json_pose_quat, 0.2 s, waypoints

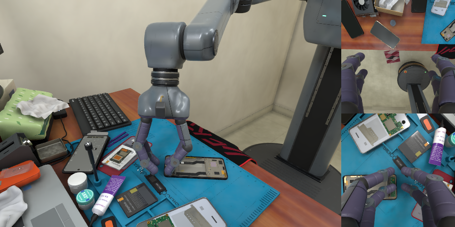R 877 -44 34, 21 23 -95, 74 -67 0, 13, tips 22 -16 175, 22 16 176, -22 16 176, -22 -14 174. L 689 298 247, 0 0 -100, 0 -100 0, 151, tips 22 88 176, 22 -88 176, -22 -88 176, -22 88 176. Camera 1118 261 382, -57 -66 -49, -77 64 3
{"right": {"position": [0.877, -0.044, 0.034], "rotation": [0.065, -0.903, -0.401, -0.144], "gripper": 0.013, "thumb": [0.022, -0.016, 0.175], "index": [0.022, 0.016, 0.176], "middle": [-0.022, 0.016, 0.176], "ring": [-0.022, -0.014, 0.174]}, "left": {"position": [0.689, 0.298, 0.247], "rotation": [0.000, 1.000, 0.000, 0.001], "gripper": 0.151, "thumb": [0.022, 0.088, 0.176], "index": [0.022, -0.088, 0.176], "middle": [-0.022, -0.088, 0.176], "ring": [-0.022, 0.088, 0.176]}}

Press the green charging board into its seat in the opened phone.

{"right": {"position": [0.878, -0.044, 0.022], "rotation": [0.064, -0.902, -0.401, -0.144], "ring": [-0.022, -0.017, 0.177]}, "left": {"position": [0.691, 0.297, 0.246], "rotation": [0.000, 1.000, 0.000, 0.000]}}
